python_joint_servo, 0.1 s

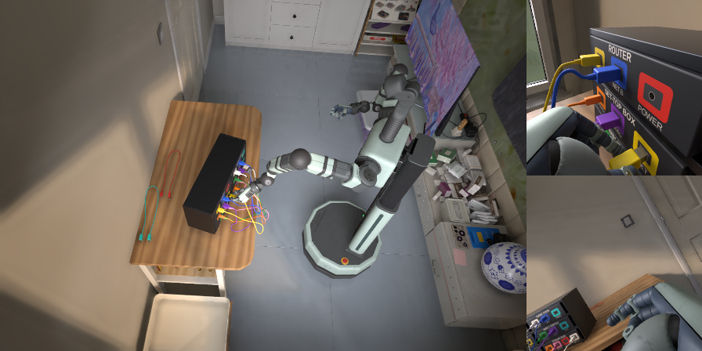R joints 145 72 -42 127 -66 -25 -33, 341 -244 211, 12 99 -10, 99 -11 11, 21, tips 13 16 104, 13 63 105, 5 37 62, -8 34 56. L joints 114 22 11 91 47 30 93, 596 439 115, 74 7 -67, 11 -99 2, 4, tips 13 -28 104, 13 -51 105, 6 -37 53, -9 -36 47. Torso joints 713. Base. Camera 113 1187 1658, 22 -50 -83, -88 -48 5
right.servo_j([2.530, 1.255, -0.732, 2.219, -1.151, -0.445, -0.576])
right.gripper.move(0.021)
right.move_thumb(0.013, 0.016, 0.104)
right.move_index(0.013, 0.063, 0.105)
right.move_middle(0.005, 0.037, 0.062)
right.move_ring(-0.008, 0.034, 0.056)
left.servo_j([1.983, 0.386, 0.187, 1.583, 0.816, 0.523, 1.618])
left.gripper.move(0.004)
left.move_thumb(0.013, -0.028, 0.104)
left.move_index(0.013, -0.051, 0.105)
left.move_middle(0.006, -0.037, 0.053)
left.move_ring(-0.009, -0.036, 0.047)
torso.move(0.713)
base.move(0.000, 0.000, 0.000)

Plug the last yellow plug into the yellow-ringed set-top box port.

right.servo_j([2.530, 1.256, -0.729, 2.218, -1.148, -0.444, -0.574])
right.move_index(0.012, 0.063, 0.105)
right.move_middle(0.005, 0.037, 0.061)
right.move_ring(-0.008, 0.034, 0.055)
left.servo_j([2.009, 0.426, 0.186, 1.587, 0.743, 0.509, 1.585])
left.gripper.move(0.000)
left.move_thumb(0.015, -0.039, 0.100)
left.move_index(0.015, -0.038, 0.101)
